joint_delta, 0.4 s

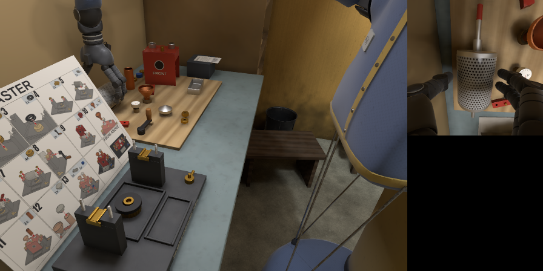R joints 110 21 -126 79 -66 23 -26, 913 -158 867, -1 -1 -100, -99 12 1, 94, tips 0 -59 177, 15 58 178, -15 57 178. Torso joints 607. Camera 420 673 1293, 13 -83 -55, -98 -18 3

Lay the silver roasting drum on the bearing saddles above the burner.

R493500500499504495501501t500500500i500500500m500500500
